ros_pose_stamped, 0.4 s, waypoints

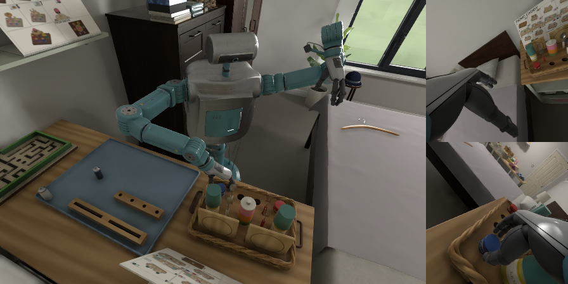R 551 -117 80, 0 0 -100, 40 92 0, 50, tips 15 14 124, 22 79 125, 4 79 125. L 431 320 394, 0 0 -100, -100 0 0, 96, tips 15 12 123, 21 -106 124, 4 -106 125. Base. Camera 1047 -295 778, -73 20 -66, 23 97 4
right_pose: {position: {x: 0.5506, y: -0.1165, z: 0.0804}, orientation: {x: 0.206, y: 0.979, z: 0.000, w: 0.001}}
right_gripper: {position: 0.0502}
right_thumb: {thumb_x: 0.0151, thumb_y: 0.0136, thumb_z: 0.1244}
right_index: {index_x: 0.0219, index_y: 0.0786, index_z: 0.1254}
right_middle: {middle_x: 0.0037, middle_y: 0.0790, middle_z: 0.1254}
left_pose: {position: {x: 0.4312, y: 0.3205, z: 0.3936}, orientation: {x: 0.708, y: -0.707, z: -0.001, w: 0.001}}
left_gripper: {position: 0.0960}
left_thumb: {thumb_x: 0.0152, thumb_y: 0.0120, thumb_z: 0.1231}
left_index: {index_x: 0.0212, index_y: -0.1057, index_z: 0.1242}
left_middle: {middle_x: 0.0041, middle_y: -0.1062, middle_z: 0.1253}
base: {forward: 0.0000, left: 0.0000, turn_left: 0.000}

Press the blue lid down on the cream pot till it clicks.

right_pose: {position: {x: 0.5606, y: -0.0980, z: 0.0915}, orientation: {x: 0.206, y: 0.979, z: 0.000, w: 0.000}}
right_gripper: {position: 0.0517}
right_thumb: {thumb_x: 0.0152, thumb_y: 0.0125, thumb_z: 0.1243}
right_index: {index_x: 0.0210, index_y: 0.0801, index_z: 0.1254}
right_middle: {middle_x: 0.0037, middle_y: 0.0797, middle_z: 0.1254}
left_pose: {position: {x: 0.4314, y: 0.3206, z: 0.3938}, orientation: {x: 0.708, y: -0.707, z: -0.001, w: 0.001}}
base: {forward: 0.0000, left: 0.0001, turn_left: 0.000}
